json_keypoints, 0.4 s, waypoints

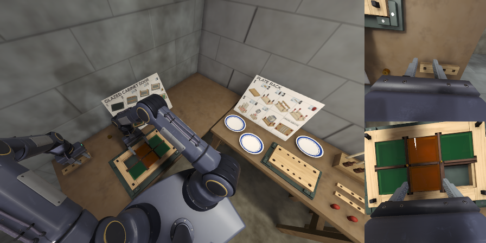R 445 53 36, -44 -13 -89, -29 96 0, 91. L 504 360 74, 0 0 -100, -31 95 0, 39. Base. Camera 39 -32 767, 52 -27 -81, -46 -89 0
{"right": {"points": [497.5, 69.1, 142.3, 461.1, -0.1, 35.6, 428.9, 106.4, 35.5]}, "left": {"points": [504.3, 360.1, 193.6, 495.3, 388.3, 73.6, 513.5, 331.8, 73.6]}, "base": [0.0, 0.0, 0.000]}

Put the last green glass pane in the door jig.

{"right": {"points": [501.0, 63.1, 164.4, 466.6, -9.5, 57.2, 431.8, 104.6, 57.4]}, "left": {"points": [539.8, 397.7, 187.4, 520.9, 421.0, 67.5, 559.2, 375.8, 67.3]}, "base": [0.3, 0.0, -0.001]}
